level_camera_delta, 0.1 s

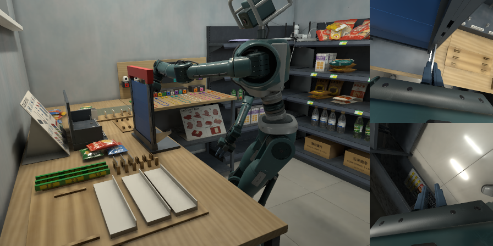R 200 717 1635, -47 84 27, 86 50 -5, 17. L -222 295 1415, -42 89 -19, -46 -2 89, 2. Base. Camera 1274, -1 28 96, 100 4 0

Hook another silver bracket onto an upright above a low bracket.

L499502500496500504498 B500500500
